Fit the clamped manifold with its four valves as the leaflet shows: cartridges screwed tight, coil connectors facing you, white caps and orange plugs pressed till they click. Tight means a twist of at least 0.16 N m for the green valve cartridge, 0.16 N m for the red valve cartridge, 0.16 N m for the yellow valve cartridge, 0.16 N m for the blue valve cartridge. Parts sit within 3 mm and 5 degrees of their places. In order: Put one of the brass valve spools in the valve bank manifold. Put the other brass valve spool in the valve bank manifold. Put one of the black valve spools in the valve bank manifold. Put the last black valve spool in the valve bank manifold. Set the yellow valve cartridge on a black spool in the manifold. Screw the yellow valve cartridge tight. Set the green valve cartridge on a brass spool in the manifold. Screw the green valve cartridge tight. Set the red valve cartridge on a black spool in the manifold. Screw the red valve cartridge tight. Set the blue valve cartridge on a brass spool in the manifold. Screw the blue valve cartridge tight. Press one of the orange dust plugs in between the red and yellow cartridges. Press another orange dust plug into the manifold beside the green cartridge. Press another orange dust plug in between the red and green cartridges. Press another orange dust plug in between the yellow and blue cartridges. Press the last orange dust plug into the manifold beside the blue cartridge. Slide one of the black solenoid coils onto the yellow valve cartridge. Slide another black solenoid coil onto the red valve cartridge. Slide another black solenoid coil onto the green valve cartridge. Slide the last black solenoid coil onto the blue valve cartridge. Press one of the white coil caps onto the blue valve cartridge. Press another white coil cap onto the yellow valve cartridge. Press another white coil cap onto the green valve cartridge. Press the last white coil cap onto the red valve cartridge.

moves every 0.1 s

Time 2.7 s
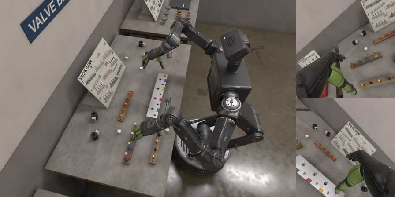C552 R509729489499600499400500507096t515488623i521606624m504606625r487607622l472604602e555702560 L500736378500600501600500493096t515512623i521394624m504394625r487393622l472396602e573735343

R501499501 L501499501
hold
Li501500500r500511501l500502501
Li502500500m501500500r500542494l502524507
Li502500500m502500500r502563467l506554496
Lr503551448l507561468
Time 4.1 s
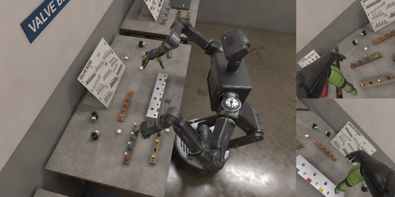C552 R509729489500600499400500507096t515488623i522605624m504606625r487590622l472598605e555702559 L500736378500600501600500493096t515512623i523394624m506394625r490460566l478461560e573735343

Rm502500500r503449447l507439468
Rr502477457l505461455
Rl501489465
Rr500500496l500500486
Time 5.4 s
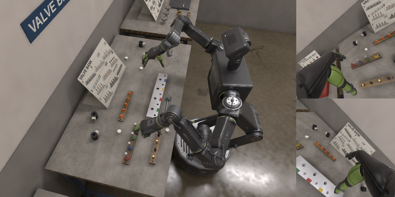C552 R509726489500600499400500507096t515488623i523606624m506606625r490540567l479539560e555699560 L500733378501600501600500493096t515512623i523394624m506394625r490460566l478461560e573731343

hold
B499496495
B497486481
B494473463
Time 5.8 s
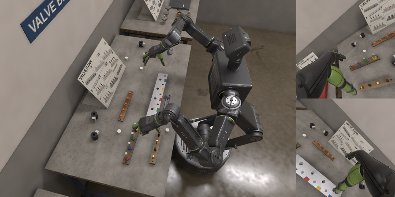C552 R511726495500600500401500510096t515488623i523606624m506606625r490540566l479539560e558699564 L497734385501600501599500489096t515512623i523394624m506394625r490460566l478461560e571731347

B492464451
B492462450
B494469459
L500501494 B496483477
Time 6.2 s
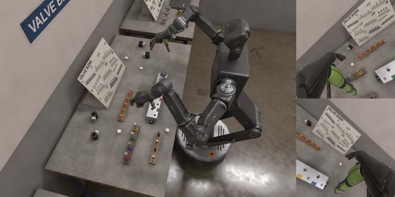C552 R521726529499600498403500524096t515488623i523606624m506606625r490540566l479539560e577699587 L493732421500600499597500476096t515512623i523394624m506394625r490460566l478461560e559731371

hold
hold
hold
hold
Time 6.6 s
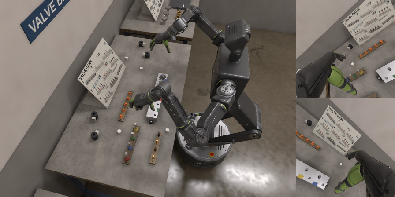C552 R520726525500600500403500524096t515488623i523606624m506606625r490540566l479539560e578698587 L492734417501600501597499476096t515512623i523394624m506394625r490460566l478461560e559731372

hold
hold
hold
hold
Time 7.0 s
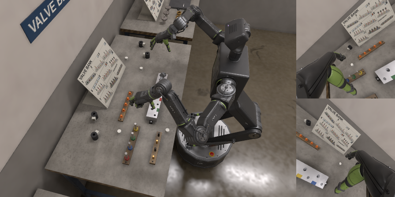C552 R521726527499600499403500524096t515488623i523606624m506606625r490540566l479539560e578699588 L493733419501600500597500476096t515512623i523394624m506394625r490460566l478461560e559731372

hold
R502499502 L502500499t500499500i500501500m500501500
R507501511 L504505494500502500500t500488501i500515501m500512500
R514503521 L506512486500505501500
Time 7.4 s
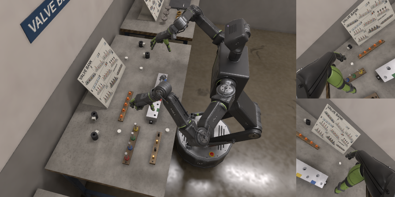C552 R522726529499600500403500524096t515488623i523606624m506606625r490540566l479539560e579699589 L493735416501600501597500474088t515505624i523404626m506401625r490460566l478461560e561732371

R522505534 L510522473500509501500t500486501i501513500m500512500
R528506544 L513531462500514501500t500489500i501511500m500512500
R531507549 L514534459500517501500t500488500i500512500m500512500
R532508550 L513534458500518501500t500487500i500512500m500512500
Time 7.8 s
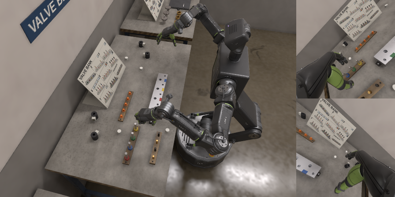C552 R534729548499600499403499524096t515488623i523606624m506606625r490540566l479539560e593705604 L498749400500600501589501454058t515490624i524419625m506416625r490460566l478461560e580729360

R531509551 L512534458501519502500t500488500i500512500m500512500
R530509551 L512534458501520502500t500490500i500512500m500512500
R531509550 L513535458500519501500t500491500i500505500m500512500
R532509551501500499500 L513536458500518501500t500491500i500505500m500505500
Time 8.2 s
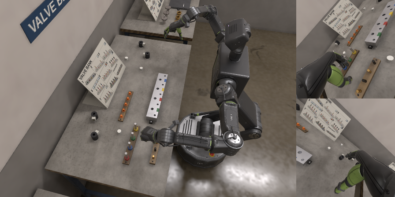C552 R547734570499600499403499524096t515488623i523606624m506606625r490540566l479539560e616715617 L503765381498600502573503431032t515478625i524431625m506431625r490460566l478461560e593721357

R531508550 L512534461501516501500t500497500m500505500
R531508550500500499500 L510532466501514501500t500496500
R531509551 L507526477500509501500t500493498i499504499m500505498r500500499l500500499
R531509551 L504518489499505500500t500499500i500501500m500501500
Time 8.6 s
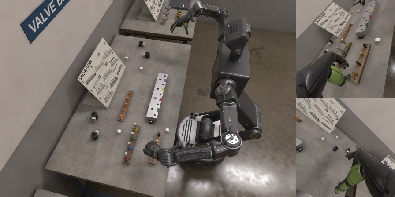C552 R561737592500600500403500524096t515488623i523606624m506606625r490540566l479539560e641724620 L507778368497600504560505420021t515471624i523435625m506435624r490460566l478461560e593722357

R531509551 L502508497t500501500
R531509550 Lt500502501
R529509547e537514489 L500499501i500499500r500500501e500500499
R525510542 Le500501500
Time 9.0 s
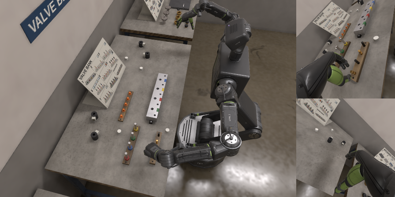C552 R574741613499600500403499524096t515488623i523606624m506606625r490540566l479539560e662730615 L507779368497600503559504420024t515473625i524434625m506434625r490460566l478461559e592723357

R517511529
R509512516 L499500500500500500500
R503507506
hold
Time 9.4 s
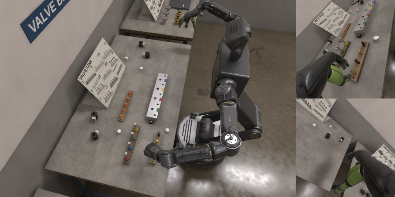C552 R577745619499600500403499524096t515488623i523606624m506606625r490540566l479539560e668733613 L507779368497600503559504420024t515473625i524434625m506434625r490460566l478461559e592723357

hold
R500500501
R500500501 L500499501
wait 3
L499499501
hold
hold
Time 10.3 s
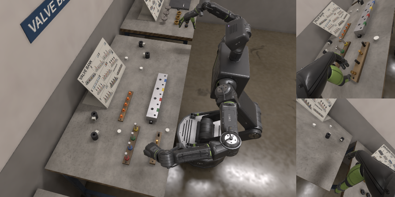C552 R578745619500600500403500524096t515488623i523606624m506606625r490540566l479539560e668733613 L507779368497600503559504420024t515473625i524434625m506434625r490460566l478461559e592723357

L500499501
hold
L500502500t500494500i500505500m500505500
L501506501
L501511501t500494500i500505500m500505500
L501517501500499500500t500495500i500505500m500505500
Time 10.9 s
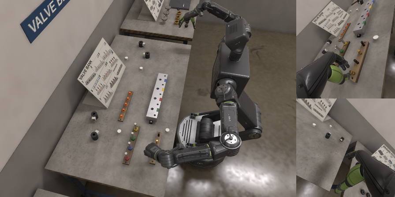C552 R578745619499600500403499524096t515488623i523606624m506606625r490540566l479539560e668733613 L508781368497600503559504420013t515467625i524438625m506439626r490460566l478461559e593723357

L500517501t500495500i500505500m500505500
L500512501t500495500i500505500m500506500
L500506500t500495500i500505500m500506500
Lt500497499i500501499m500501499
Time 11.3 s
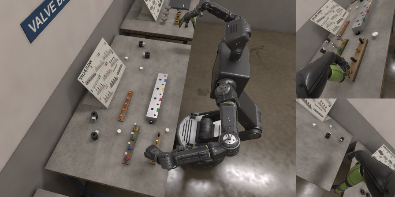C552 R578745619499600500403500524096t515488623i523606624m506606625r490540566l479539560e668733613 L508787368497600503560504420005t515463625i524443626m506444626r490460566l478461559e592723357

Lt500493497i499503498m500502498r500500498l501499499
Lt501489495i498504498m500503497r500500497l501499497
L499500501t501490496
Lm500504498r500500497l501500497
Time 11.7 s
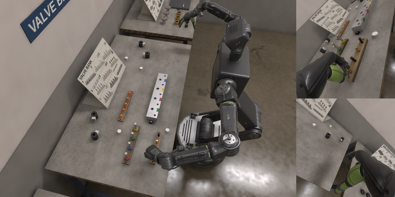C552 R577745619499600500403500524096t515488623i523606624m506606625r490540566l479539560e668733613 L508787368497600503560504420003t515461624i523443625m506444625r490460564l479460557e592723357

Li499506498r500500497
Lr500500497l500500498
hold
L500494500r500500497l500500498
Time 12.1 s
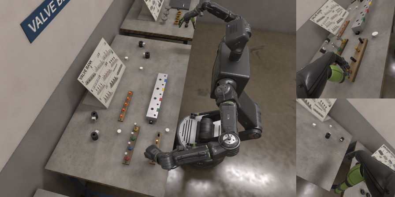C552 R578745619499600500403500524096t515488623i523606624m506606625r490540566l479539560e668733613 L508787368497600503560504420003t515462624i524443625m506444625r491460561l479460554e592724357

L500483500
L500470505501500500500r500499497l500499498
L500459513
L499463527501500501500
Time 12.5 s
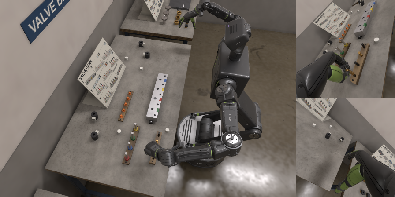C552 R577745619500600500403500524096t515488623i523606624m506606625r490540566l479539560e668733613 L508776371497600504560505420003t515462624i524443625m506444625r491459558l479460552e594722357

L498480544r499499499l500499499
L497494555501500501500
L497498559502499501500
L497499559502499501500r500499499
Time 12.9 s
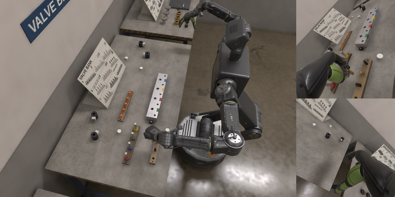C552 R578745619500600500403500524096t515488623i523606624m506606625r490540566l479539560e668733613 L507771393495600506560507421003t515462624i524443625m506444625r490458557l478459551e594721357

L497499558502500502500
L497499558502500502500
L497499558502500501500
L497499558502500501500
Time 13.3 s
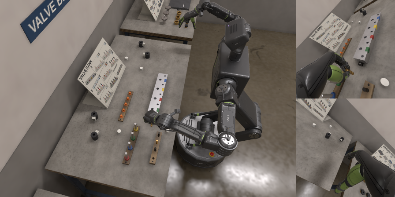C552 R578745619500600500403500524096t515488623i523606624m506606625r490540566l479539560e668733613 L506771418494599508560510421003t515462624i524443625m506444625r490458556l478459551e587726358

L497498558503500502500
L497498556e469519511
L497500552502499501500e468519515
L498503542
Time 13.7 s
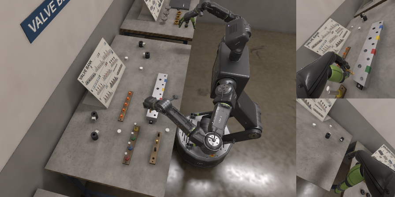C552 R577746619500600500403500524096t515488623i523606624m506606625r490540566l479539560e668733613 L505770443492599511560514421003t515462624i524443625m506444625r490458556l478459551e573735363

L499508525t500492498r500499500
L499507512
hold
hold
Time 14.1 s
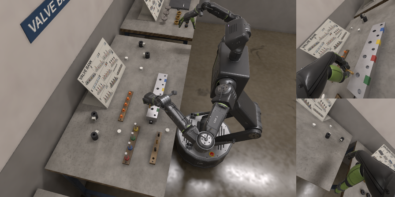C552 R577746619500600500403500524096t515488623i523606624m506606625r490540566l479539560e668733613 L504773451492599512560514421003t515462624i524443625m506444625r490457556l478458551e568739367

hold
hold
hold
L500500499
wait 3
L501500499501500501500
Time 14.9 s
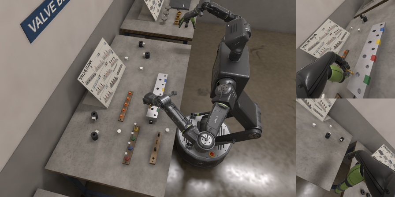C552 R577746619500600500403500524096t515488623i523606624m506606625r490540566l479539560e668733613 L504773450492599512560514421003t515462624i524443625m506444625r490457556l478458551e568739366

L503502499502500502500
L505503498502500502500
L506502498502500502500
L505502499502500502500
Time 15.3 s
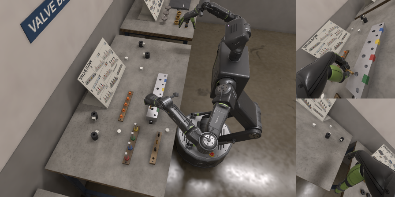C552 R577746619500600500403500524096t515488623i523606624m506606625r490540566l479539560e668733613 L506774450489598514560518422003t515462624i524443625m506444625r490457556l478458551e572738364

L505503499502500501500
L505503498502500501500
L505503499503500502500
L505502499503500502500
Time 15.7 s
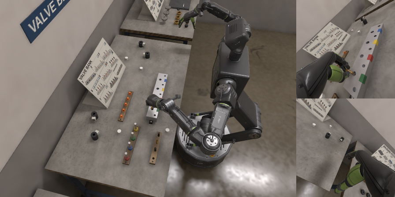C552 R577746619500600500403500524096t515488623i523606624m506606625r490540566l479539560e668733613 L508776450486597518559522423003t515462624i524443625m506444625r490457556l478458551e575736363

L503503499
L501504500
L500505500
L500506500
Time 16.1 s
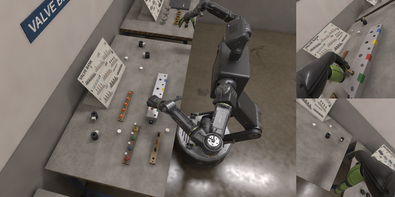C552 R577746619500600500403500524096t515488623i523606624m506606625r490540566l479539560e668733613 L509777450486597519559524423003t515462624i524443625m506444625r490457556l478458551e576736362

L500506499
L500504499
L499502499
L499502500
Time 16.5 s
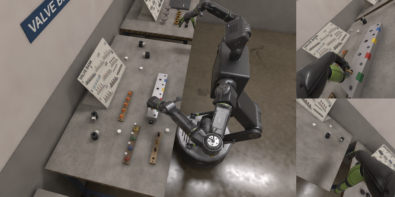C552 R577746619499600500403500524096t515488623i523606624m506606625r490540566l479539560e668733613 L509780449486597519559524423003t515462624i524443625m506444625r490457556l478458551e576736362

L500502500
L501501499
L501501499
L499502500498500499500
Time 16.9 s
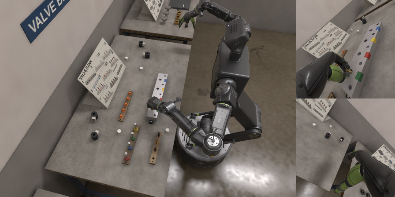C552 R577746619500600500403500524096t515488623i523606624m506606625r490540566l479539560e668733613 L509780449486597519559524423003t515462624i524443625m506444625r490457556l478458551e576736362

L497502502495500496500
L496502504493500495500
L496503504492500494500
L497503504493500495500
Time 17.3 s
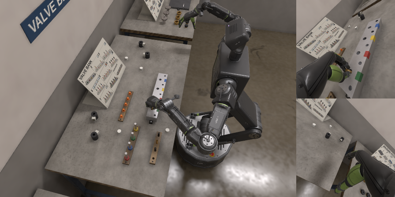C552 R577746619499600500403500524096t515488623i523606624m506606625r490540566l479539560e668733613 L508782450492599510560513421003t515462624i524443625m506444625r490457556l478458551e570740365

L497504503494500496500
L498504502496500497500
L499504501498500498500
L500505500
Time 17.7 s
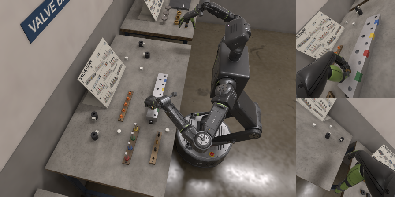C552 R577746619500600500403500524096t515488623i523606624m506606625r490540566l479539560e668733613 L508784451497600504560504420003t515462624i524443625m506444625r490457556l478458551e566742368

L500504500
Lt502491497
hold
hold
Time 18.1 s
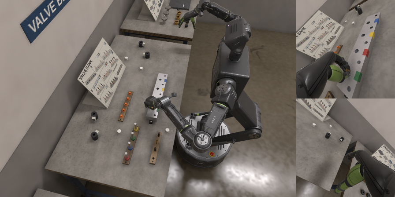C552 R577746619500600500403500524096t515488623i523606624m506606625r490540566l479539560e668733613 L508785451497600503560504420003t515462624i524443625m506444625r490457556l478458551e566743368

L500501500t501495498i499503499m500502499
Lt500499500i500501500m500501500
Lt500502500i500498500m500498500
L500501499t500504500i500496500m500496500
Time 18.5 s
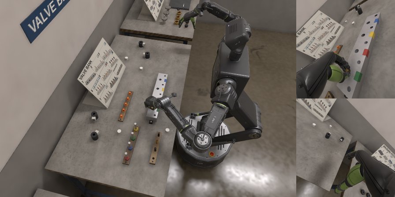C552 R577746619499600500403500524096t515488623i523606624m506606625r490540566l479539560e668733613 L508785451497600503560504420005t515463624i524442626m506443625r490457556l478458551e566743368

Lt500510500i500491500m500490500r500501502l500501501
L500499499t500512500i500491500m500489500
L501491498t500512500i500495500m500494500r500502506l501502505
L501483493t500509500r500501504l500501504
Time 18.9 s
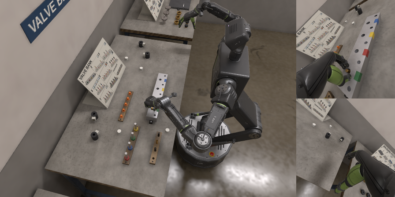C552 R577746619500600500403500524096t515488623i523606624m506606625r490540566l479539560e668733613 L508784451498600503560504420026t515473624i524433625m506432625r490459559l478460553e566742368

L503481477500502500500t500501500m500501500l500501503
L505485461500504500500t500497500r500500502l500500502
L506491451500505500500
L506497448500505500500r500500502l501500502
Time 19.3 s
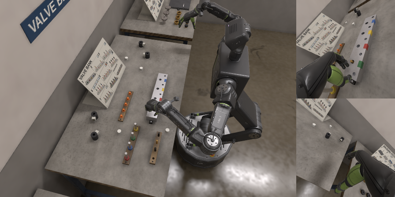C552 R577746619499600500403500524096t515488623i523606624m506606625r490540566l479539560e668733613 L510778437497600503557504418025t515474624i524434625m506433625r490459563l478461557e576734362

L506499446501505500500r500500502
L506499447501506500500r500500502l500500502
L506499448500506500500l500500502
L506499448499506499500r500501501
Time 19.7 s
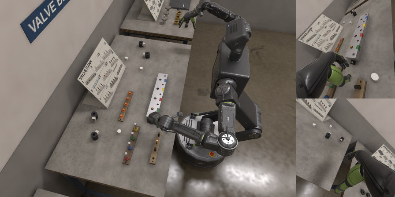C552 R578746619499600500403499524096t515488623i523606624m506606625r490540566l479539560e668733613 L512777413497600505550505414024t515473624i524434625m506433625r490459565l478461559e590724357

L506500451500505499500
L505502457500504500500
L503506470500503500500
L501509483
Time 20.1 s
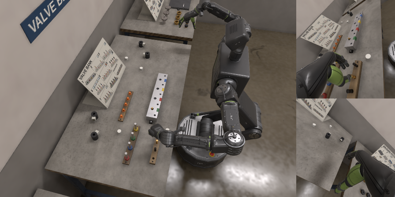C552 R578745619499600500403499524096t515488623i523606624m506606625r490540566l479539560e668733613 L514779395497600505545506411024t515473624i524434625m506433625r490460566l479461560e595720357

L500507494
L500502499
L500500500499500500500
hold
